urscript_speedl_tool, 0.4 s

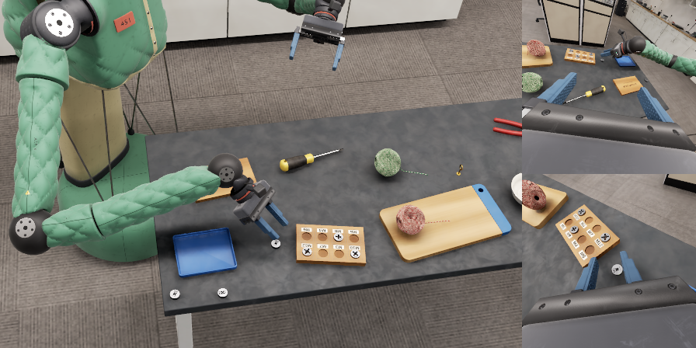R 123 1545 1049, 68 62 -39, -50 0 -87, 40. L 212 1351 1477, -24 34 -91, -97 -7 23, 110. Camera 1611, 4 78 62, 100 -5 0

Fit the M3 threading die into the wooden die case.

speedl(in_tool([-0.037, 0.015, 0.003, -0.02, 0.00, 0.02]), a=5) # right
rq_move(163) # right
speedl(in_tool([0.000, 0.000, 0.002, 0.00, 0.00, 0.00]), a=5) # left
rq_move(0) # left
